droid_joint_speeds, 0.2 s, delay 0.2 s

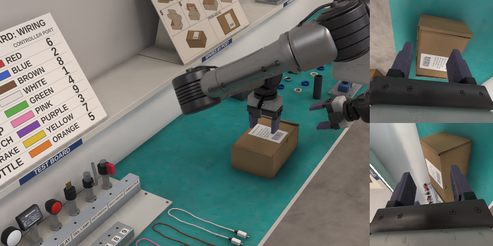R joints 4 53 -88 118 -63 -76 20, 237 -229 942, 91 2 -42, -42 -2 -91, 60. L joints 62 16 -105 110 56 -79 12, 327 -6 997, 0 0 -100, 100 3 0, 60. Torso joints 571. Base. Camera -262 1238 1816, 50 -70 -51, -83 -56 -5

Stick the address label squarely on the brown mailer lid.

done
